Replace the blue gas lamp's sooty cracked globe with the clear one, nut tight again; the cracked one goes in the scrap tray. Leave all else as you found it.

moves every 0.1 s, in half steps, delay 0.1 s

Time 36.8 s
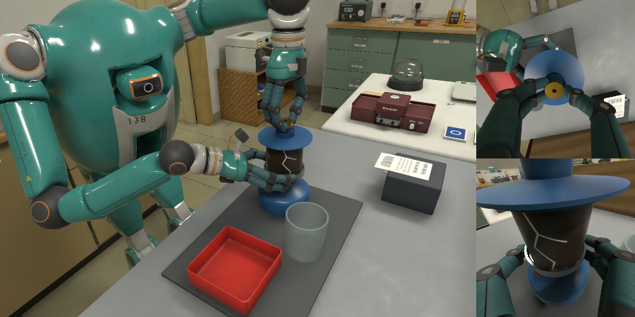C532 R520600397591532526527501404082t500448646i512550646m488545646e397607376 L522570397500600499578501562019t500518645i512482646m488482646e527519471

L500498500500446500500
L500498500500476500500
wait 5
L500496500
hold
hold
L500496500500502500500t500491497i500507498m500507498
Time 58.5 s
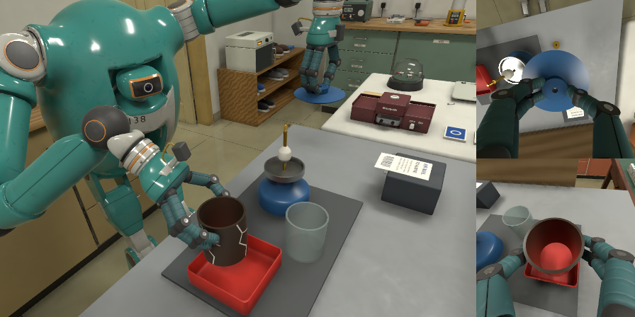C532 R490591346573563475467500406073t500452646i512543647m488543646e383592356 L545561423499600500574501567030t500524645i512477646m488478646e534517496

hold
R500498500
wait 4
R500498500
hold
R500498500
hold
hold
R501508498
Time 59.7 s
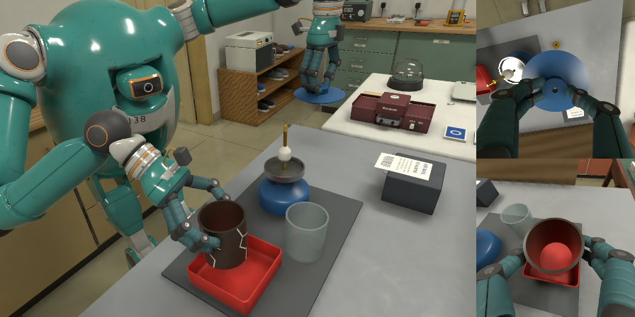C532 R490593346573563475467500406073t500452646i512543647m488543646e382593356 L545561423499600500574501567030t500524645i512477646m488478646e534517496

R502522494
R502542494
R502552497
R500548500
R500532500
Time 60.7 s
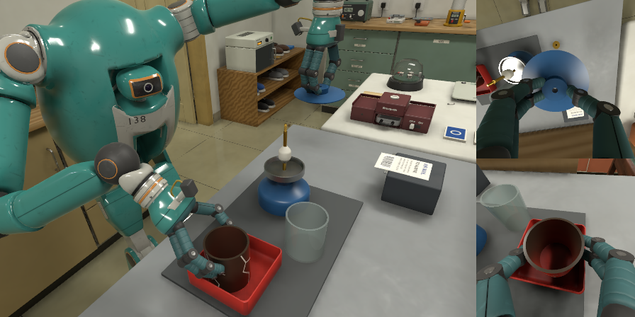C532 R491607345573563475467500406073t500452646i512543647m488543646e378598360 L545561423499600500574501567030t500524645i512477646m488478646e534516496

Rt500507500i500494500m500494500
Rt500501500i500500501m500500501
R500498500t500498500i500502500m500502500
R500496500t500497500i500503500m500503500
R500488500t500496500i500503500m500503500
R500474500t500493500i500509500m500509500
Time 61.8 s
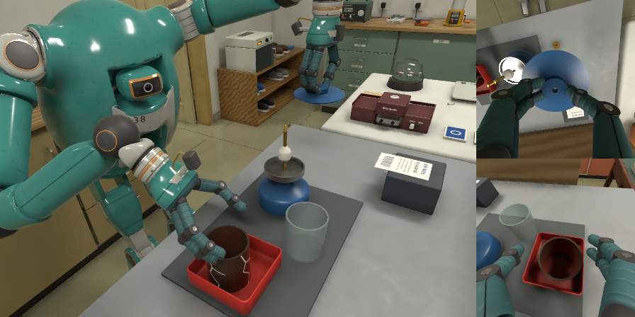C532 R495594347574563475468500405100t500441646i512558647m488558647e385594357 L545561423499600500574501567030t500524645i512477646m488478646e534517496

R584504536500492497500
R585508537500490497500e571500523
R584506539498492496500
R578506536498492496500
R568506531500494497500
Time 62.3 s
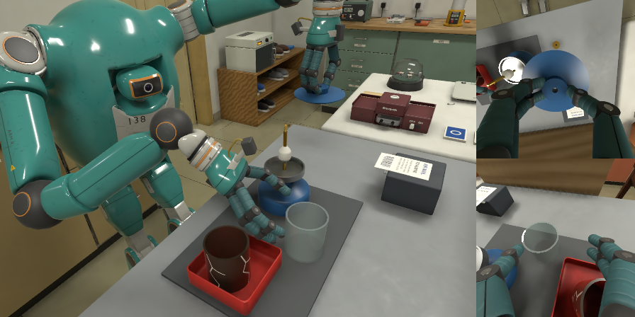C532 R518594357577561480475500403100t500441646i512558647m488558647e404592361 L545561423499600500574501567030t500524645i512477646m488478646e534516496

R547504522500496497500
R528502512
R513502506500498500500
hold
hold
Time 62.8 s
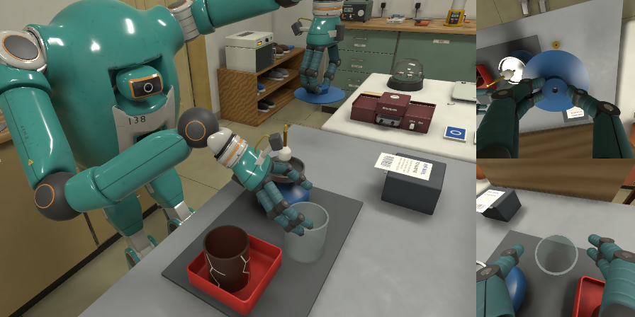C532 R527595361578560482478500402100t500441646i512558647m488558647e413590364 L545561423499600500574501567030t500524645i512477646m488478646e534517496

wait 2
R501510498t500506500i500496500m500496500
R502524497
R502540497m500496500
R501548498i500496500m500496500
R501544498i500496500m500496500
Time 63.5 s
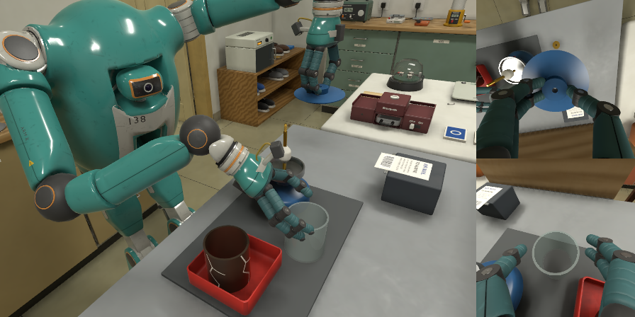C532 R528600361578560482478500402092t500446646i512555647m488555647e412592365 L545561423499600500574501567030t500524645i512477646m488478646e534517496

R501530498t500501500i500496500m500496500
R500516500t500502500i500496500m500495500
Rt500503500i500496500m500495500
Rt500503500i500496500m500495500
Rt500503500i500496500m500495500
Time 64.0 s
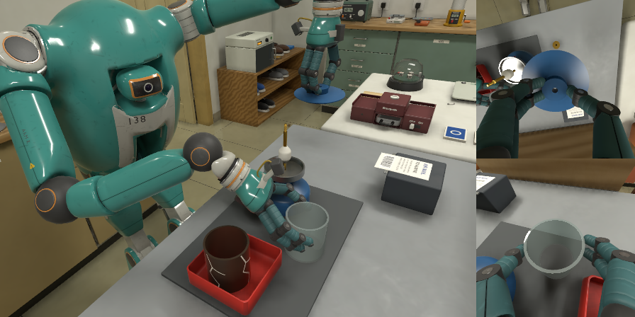C532 R528607361578560482478500402084t500448646i512550647m488549647e411594366 L545561423499600500574501567030t500524645i512477646m488478646e534517496

Rt500503500i500496500m500495500
Rt500503500i500496500m500495500
R500500500t500504500i500496500m500499500
Rt500499500i500495500
Rt500500499i500500499
R500498500t500505500i500497500m500495500
R500488500t500512500i500493500m500492500e502502504
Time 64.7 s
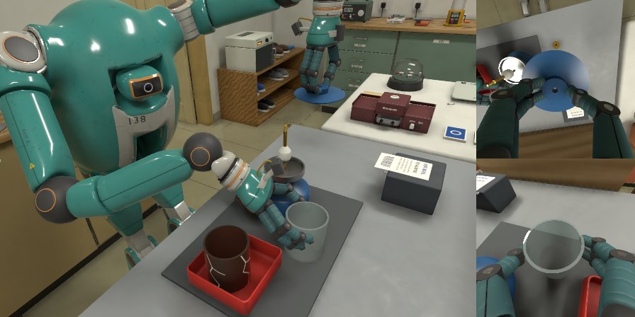C532 R528607361578560483478500402077t500450645i512544647m488544647e411594366 L545561423499600500574501567030t500524645i512477646m488478646e534517496

R500474500t500516499i500490499m500489499
R500450500t500514499i500490499
R500430500t500515499i500488499m500487499
R500410500
R500398500 Lt500480493i500519493
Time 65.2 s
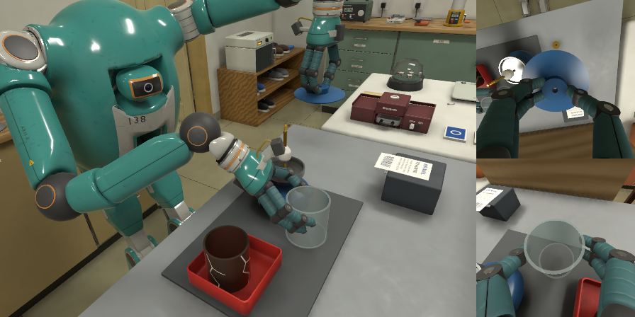C532 R528597361578560482478500402074t500453645i512543647m488543647e413591365 L545561423499600500574501567030t500524645i512477646m488478646e534516496

R500390500e535452482
R499388502e537450486
R500390503501500498500e537444486
R500390503e535438485
R497394513500494500500e534438489
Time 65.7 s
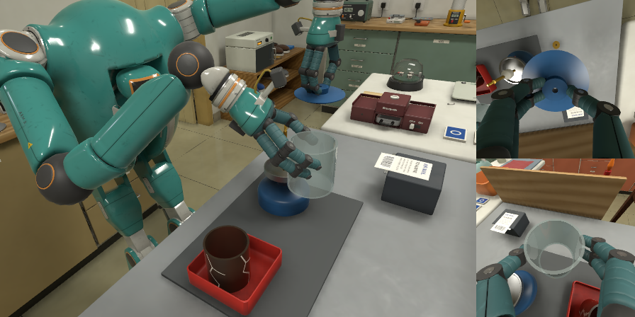C532 R528568361578559482478500402073t500453645i512543647m488543647e422577360 L545561423499600500574501567030t500524645i512477646m488478646e534516496

R493400528500488500500e532442492
R489428555500478500500e521462499
R485462580500468500500e513486506
R484486592500464500500e508504509
R482500593500464500500e507514511
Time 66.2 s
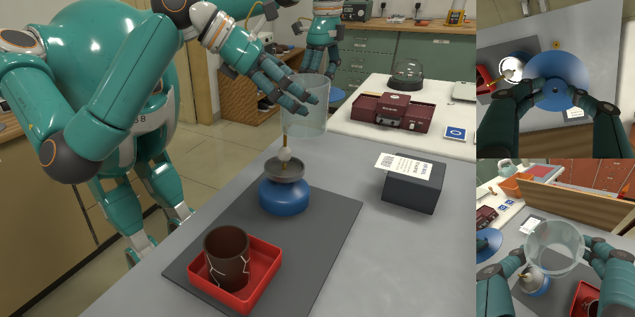C532 R525546375580560498497500400073t500453645i512543647m488543647e429565358 L545561423499600500574501567030t500524645i512477646m488478646e534516496

R483506589500464500500
R485506580500466500500
R488504560500476500500
R494502536500486500500
R496500518
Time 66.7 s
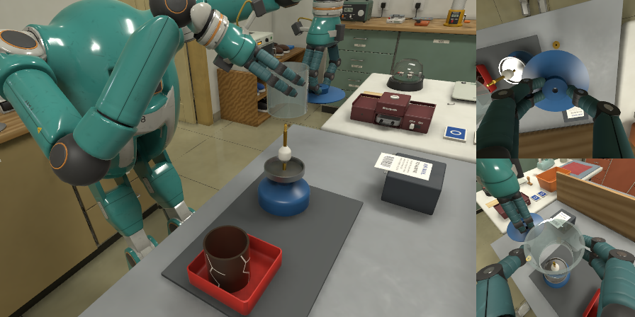C532 R521548396578560520525499403073t500453645i512543647m488543647e431568361 L545561423499600500574501567030t500524645i512477646m488478646e534517496

R499500504
R500500500502498501500
hold
hold
R501512498
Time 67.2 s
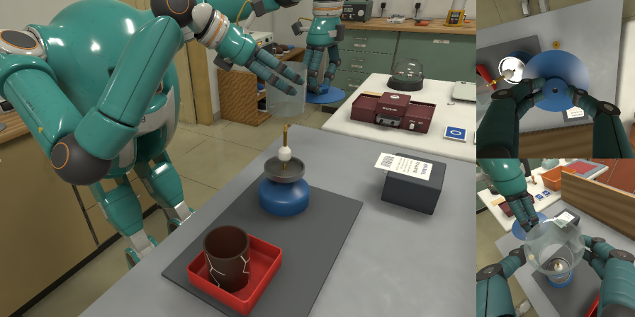C532 R521548397577560522528500404073t500453645i512543647m488543647e431568361 L545561423499600500574501567030t500524645i512477646m488478646e534517496

R501530498
R501558498e478546508
R501582498e467560512
R500596500e459566513
R498598499e456562514
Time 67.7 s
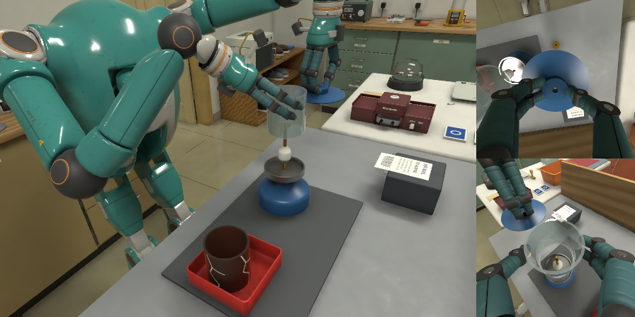C532 R521562397577560522527500404073t500453645i512543647m488543647e427577363 L545561423499600500574501567030t500524645i512477646m488478646e534517496

R500592500
R500572500
R500550500
R498532499
R498524499
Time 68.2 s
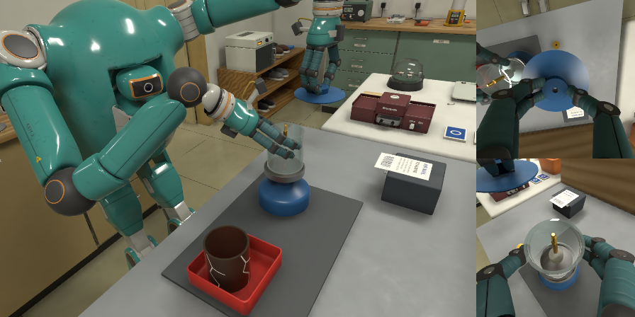C532 R521581397577560522528500404073t500453645i512543647m488543647e418589366 L545561423499600500574501567030t500524645i512477646m488478646e534517496

R500518500
R500510500
hold
hold
R498506499500502500500t500507500i500494500m500494500
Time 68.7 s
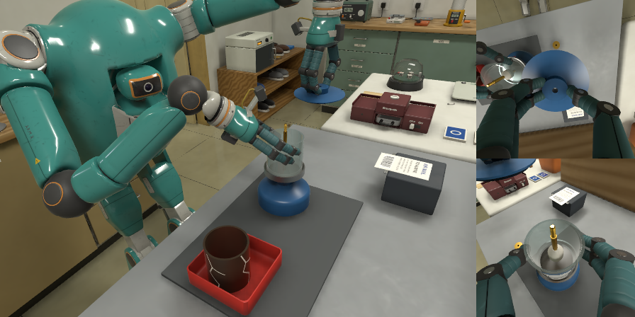C532 R521585397577559522528500404073t500453645i512543647m488543647e416591366 L545561423499600500574501567030t500524645i512477646m488478646e534516496

Rt500501500i500500501m500500501 L498500499
R498504499t500498500i500502500m500502500 L492500491
R497504498t500497500i500503500m500503500 L483500479
R490502497t500496500i500503500m500503500 L468500460
R479498494t500493500i500508500m500508500 L453502443
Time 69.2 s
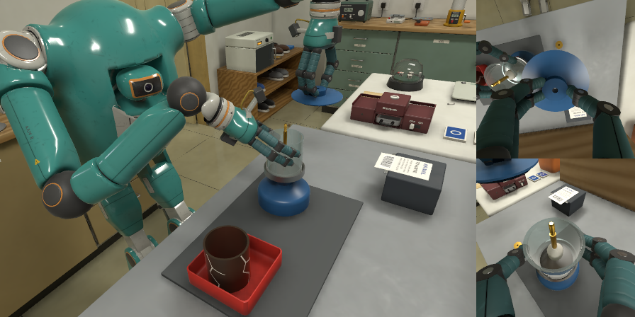C532 R521586397577559522527500404079t500450645i512546647m488546647e415591367 L542562420499600500574501567030t500524645i512477646m488478646e534517494

R460500489t500486500i500516500m500516500e468514492 L442504431
R446508485501500496500t500486500i500518499m500518499e448524495 L439504426498500499500
R447524486503500490500t500488500e429538500 L442504428
R455538490504500485500e421542509 L446502437
R469536494502500488500e436534513 L461504456
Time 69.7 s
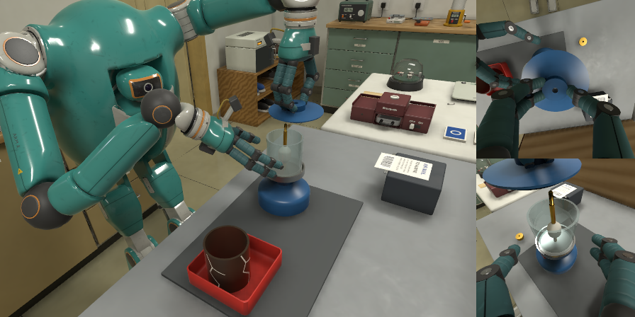C532 R509589394580555522527500404114t500433646i512564647m488564647e404597365 L527563401499600499574501567030t500524645i512477646m488478646e529517477

R482522496502500491500t500499500i500501500m500501500e460520512 L477500471
R493510499t500501500 L492500488
hold
hold
hold
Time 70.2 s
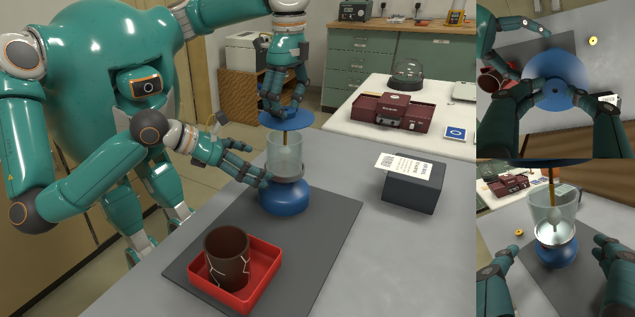C532 R506593393583550523527500404116t500433646i512566646m488566646e394602367 L523563396500600499574501567030t500524645i512477646m488478646e526517470

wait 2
L502508501
L500516503
L500520503
L500520500
R500500500 L498522499
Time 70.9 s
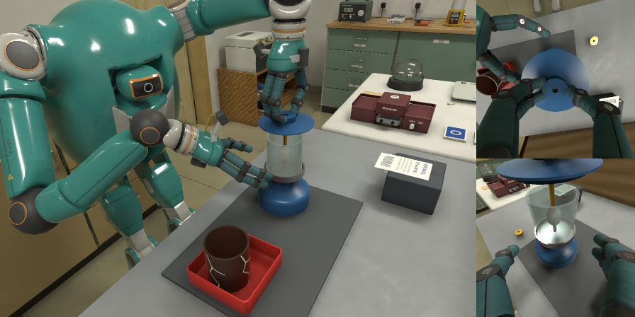C532 R506593393583551523527500404116t500433646i512566646m488566646e394602367 L523567397499600499574501567030t500524645i512477646m488478646e527518471

L498522499
L500522500
L500522500
L500520500
L500516500
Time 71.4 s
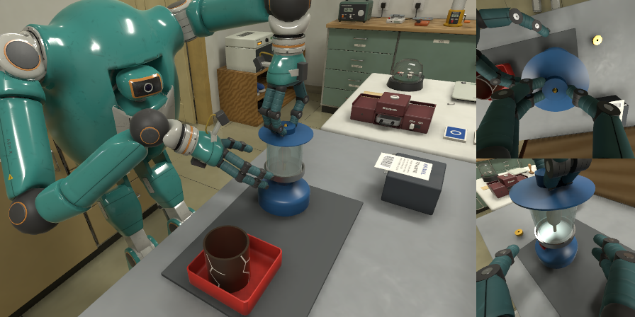C532 R506593393583551523527500404116t500433646i512566646m488566646e394602367 L522573396499600499574501567030t500524645i512477646m488478646e528521471

L500510500
hold
hold
R506506502501500496500t500504500i500495500m500495500 L502502501t500484495i500514495m500511497
R513512503502500491500t500505500i500494500m500494500 Lt500495499i500505499m500504500
R523522506505498484500i500494500 L502500501t500501500i500499500m500499500
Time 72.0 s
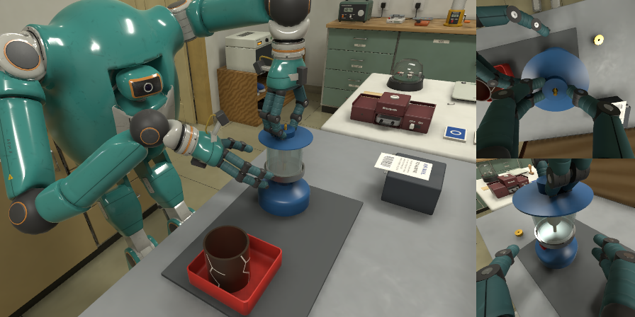C532 R506593393583550523527500404116t500433646i512566646m488566646e394602368 L522574396499600499574501567030t500524645i512477646m488478646e528522471

R533528510505498478500t500503500m500497500 L500498500t500502500i500498500m500498500
R543528514505500478500t500502500 L500488500t500503500i500497500m500497500
R547520514505500484500t500499500i500498500 L500474503t500504500i500496500m500496500
R540514514503500490500t500502501i500496501m500495501 L504462518t500506500i500494500m500494500
R528506510t500501500i500499500m500499500 L509458537t500504500i500496500
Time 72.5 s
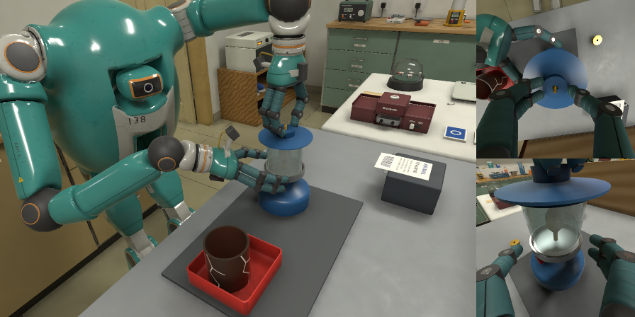C532 R515599396590535526527500404104t500439646i512560646m488560646e394607375 L523573396499600499574501567036t500527646i512474646m488475646e528521471

R515502504500500500500 L518470565
L522490589i500499500m500498500
Ri500501500m500501500 L524502598
L523504597502500501500
L522516594
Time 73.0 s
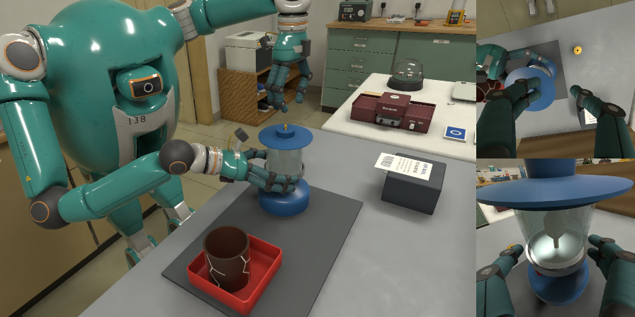C532 R520600398591532526528500404102t500440646i512558646m488559646e397607376 L527566415500600499574501567045t500532646i512469646m488469646e534518490

L520534587
L516560566
L511582541
L505596519
L501598506e505536504
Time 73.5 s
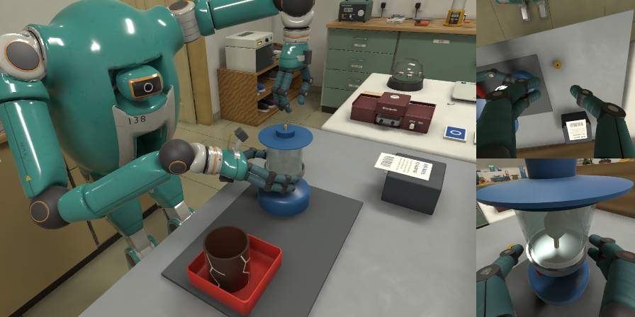C532 R520600398591532526528500404102t500440646i512559646m488559647e397607376 L532578435499600499574501567045t500532646i512469646m488469646e536523510

L500602500e504538495
L500600500e503542492
L500594500
L500584500
L500560500
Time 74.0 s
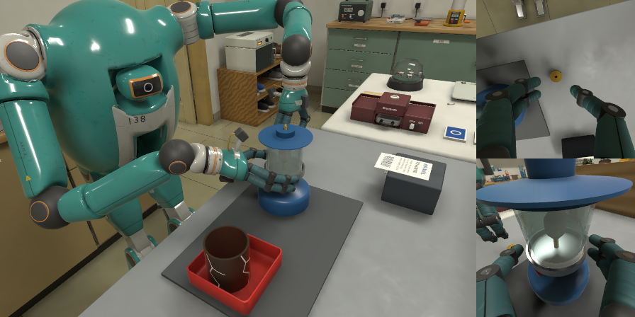C532 R520600398591533526528500404102t500440646i512559646m488559647e397607376 L532605436499600500574501567045t500532646i512469646m488469646e537534510

L499536502
L500516500
hold
hold
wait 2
Rt500509500i500491500m500491500 L504510501t500494500i500505500m500505500
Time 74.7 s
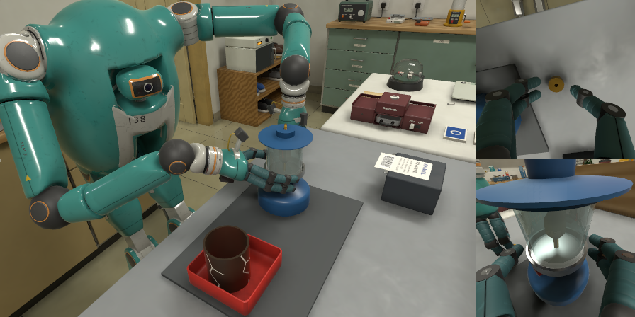C532 R520600398591532526528500404102t500440646i512559646m488559647e397607376 L532615436499600499574501567045t500532646i512469646m488469646e537539509

Rt500512500i500488500m500488500 L507522501
Rt500511500i500488500m500488500 L506530499
Rt500507500i500501500m500488500 L501528498t500494500i500505500m500505500
Rt500497500i500496500m500499500 L499516502t500494500i500504500m500505500
Rt500503501i500491501m500496501 L499504502t500494500i500504500m500505500
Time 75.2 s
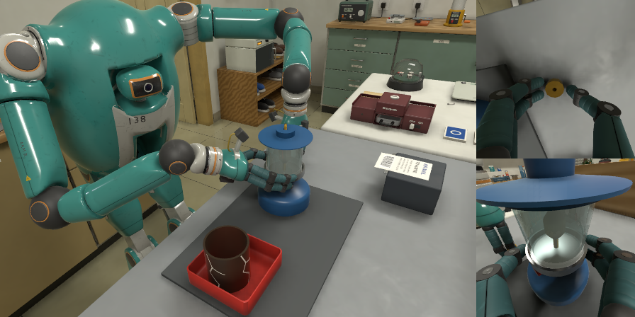C532 R520600397591532526528500404085t500448646i512553646m488548647e397607376 L533620436499600500574501567032t500524646i512475646m488475646e537542508

Rt500510500i500486500m500493500 L500500500t500494500i500504500m500505500
Rt500512500m500492500 Lt500494500i500504500m500505500
Rt500515499i500484499m500489499 Lt500499499i500504500m500500501
Rt500515499 Lt500500499i500504500
Ri500483499m500489499 Lt500495498i500502499m500504498
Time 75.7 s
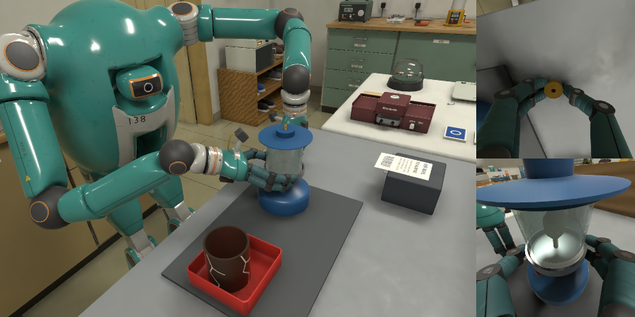C532 R520600397591532526528500404083t500449646i512551646m488547647e397607376 L533621436499600499574501567024t500519646i512480647m488478647e537542508

Ri500483500m500490500 Lt500488496i500505498m500508497
Lt500487496i500505498m500509497
L500498500i500506498
L500488500i500507498
L500472500m500509497
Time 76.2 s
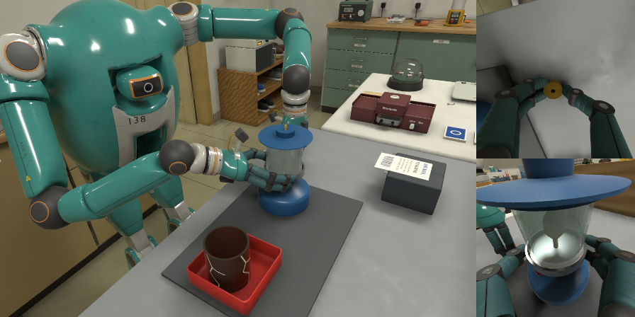C532 R520600397591532526528501404083t500449646i512551646m488546647e397607376 L533620436499600500574501567021t500517645i512480646m488479647e537542508

L500444500
L500420500t500489496m500510497
L500404500t500488495i500509497m500511497
L499398502500498500500t500486495i500510497m500512497e498446509
L499392502500494500500e496446505
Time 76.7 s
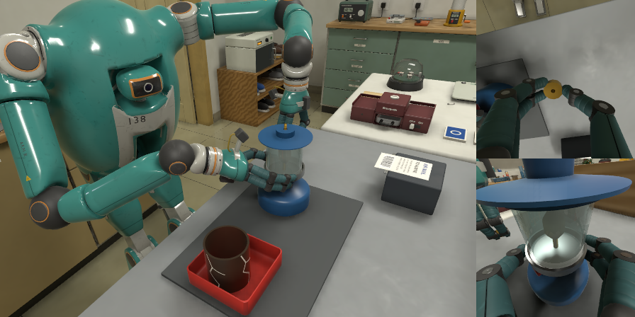C532 R520600397591532526528501404082t500449646i512551646m488546647e397607376 L533601436500600499574501567020t500517645i512481646m488479647e537534510

L500390500500488500500m500512496e495450503
L501390498500484500500e493452499
L498394496502482501500e492454494
L495396483502480501500
L490408464500478500500
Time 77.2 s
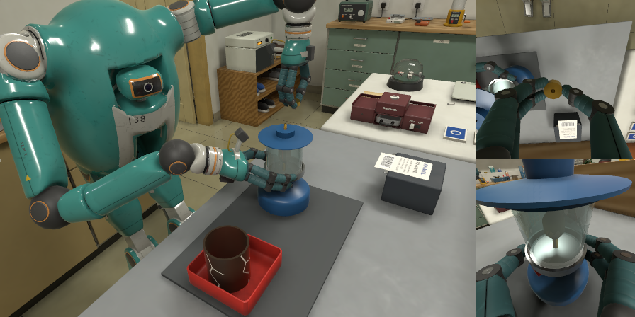C532 R520600398591532526528501404082t500449645i512551646m488546647e397607376 L533571435500600499564501576020t500517645i512481646m488479647e536520511

L482432435500476500500
L477458413500476500500
L473482399500480500500
L473496399500482500500
L473500402500482500500
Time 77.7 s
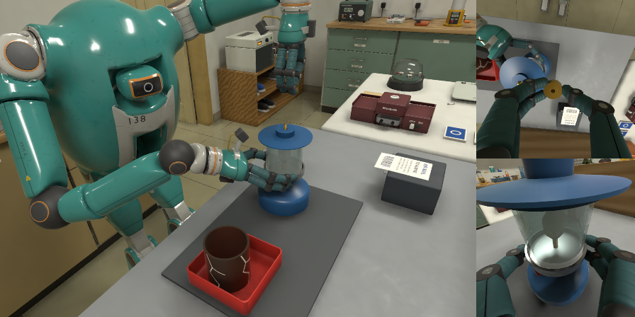C532 R520600398591532526528501404082t500449645i512551646m488545647e397607376 L527558414499600499547501588020t500517645i512481646m488479647e533514491

L477498410498484499500
L482500435498488499500
L490500461498492499500
L495500483
hold
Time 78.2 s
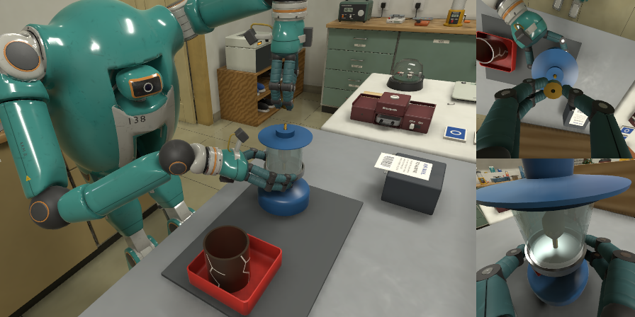C532 R520600398591532526528501404082t500448645i512551646m488545647e397607376 L523558397499600500537501593020t500517645i512481646m488479647e526513470

hold
hold
hold
L502510504
L502522507
L499536507
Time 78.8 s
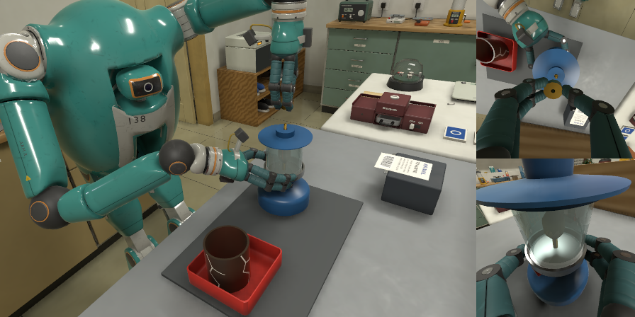C532 R520600397591532526528501404082t500448645i512551646m488545647e397607376 L522559396500600499537501593020t500517645i512481646m488479647e526514470

L499542504
L500536503
L500524500
L500516500
L500514500500504500500
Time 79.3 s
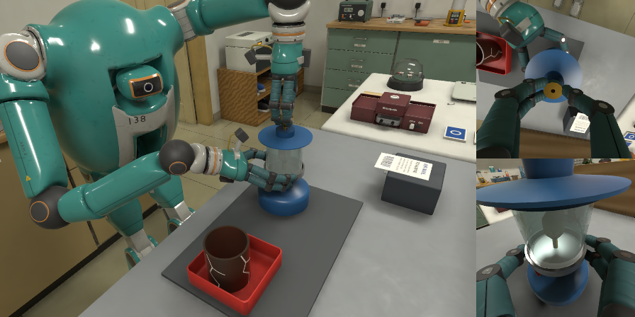C532 R520600398591532526528501404082t500448645i512551646m488545647e397607376 L523568397500600499537501593020t500517645i512481646m488479647e528518472

L502508501500524500500
L503502500500548500500
L503502500500576500500
L502502497501598498500
L502502497501608498500
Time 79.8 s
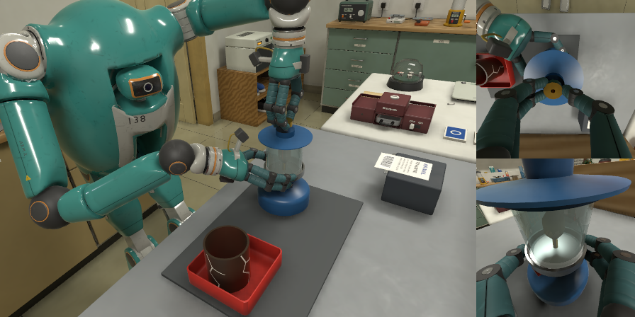C532 R520600398591532526528501404082t500448645i512551646m488545647e397607376 L523570397499600499566502575020t500517645i512481646m488479647e528520472

L502502497500610500500
L501504496500610500500
L500502497500610497500
L500502497498612499500
L498502496500612500500
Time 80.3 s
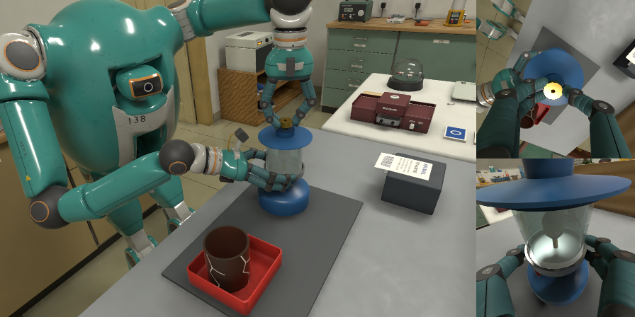C532 R520600398591532526528501404082t500448645i512551646m488545647e397607376 L523570397500600499599500483020t500517645i512481646m488479647e528522471

L497502498501612498500
L497502498501610498500
L497502498500610500500
L496504499500612500500
L496504499498610499500
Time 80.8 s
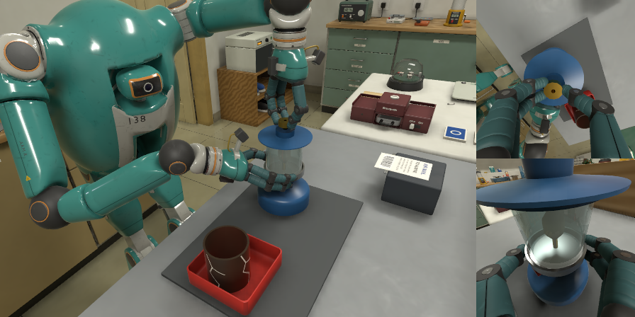C532 R520600398591532526528501404082t500448645i512551646m488545647e397607376 L523570396499600499536500407020t500517645i512481646m488479647e527523470

L494502501500610500500
L496502502500612500500
L496504502500610500500
L498504503501610498500
L498504503501612498500
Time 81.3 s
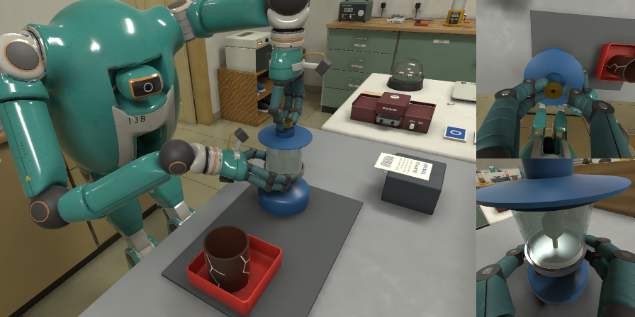C532 R520600398591532526528501404082t500448645i512550646m488545647e397607376 L522570396499600499439499421020t500517645i512481646m488479646e528525470

L499504504500612500500
L499502504500610500500
L501504506500610500500
L501504506500610500500
L502504504500612500500
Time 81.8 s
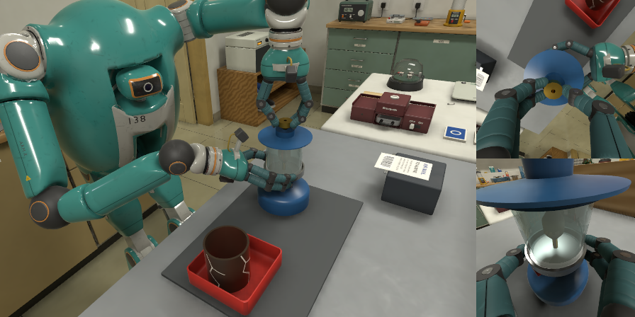C532 R520600398591532526528501404082t500448645i512550646m488545647e397607376 L521570397500600499401500512020t500517645i512481646m488479646e528526470

L502504504500610500500
L502504504501610498500
L503504502501608498500
L503504502500592500500
L503504502500572500500
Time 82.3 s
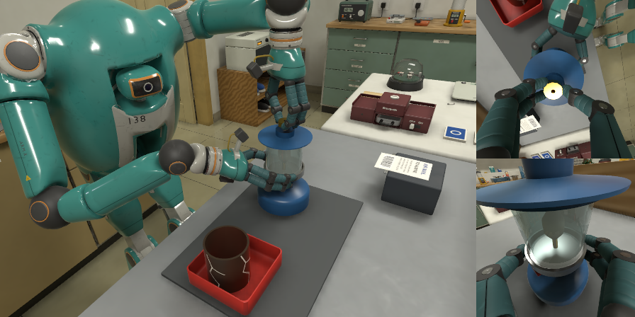C532 R520600398591532526528501404082t500448645i512550646m488545647e397607376 L522570397500600499459501591020t500517645i512481646m488479646e528527471

L503504500500540500500i500510496m500511497
L503504500503514500500
hold
L502502501500500500500
hold
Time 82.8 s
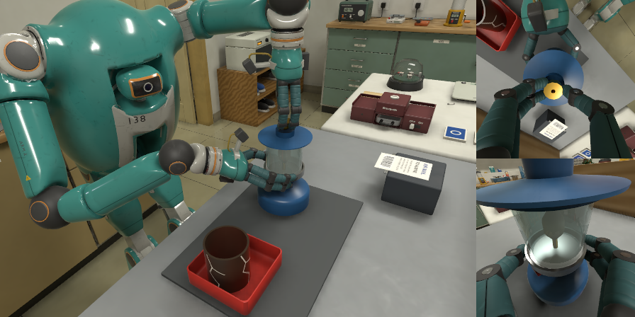C532 R520600398591532526528501404082t500448645i512550646m488545647e397607376 L522570398499600499492500600020t500517645i512481646m488479647e528527471

hold
L500500500500500500500
hold
hold
hold
L500500500
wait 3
Lt500487495
L500502500500498500500t500494498i500505499m500505499
L502504501500494500500t500501500i500499500m500499500
L502504501500490500500t500502500i500498500m500498500
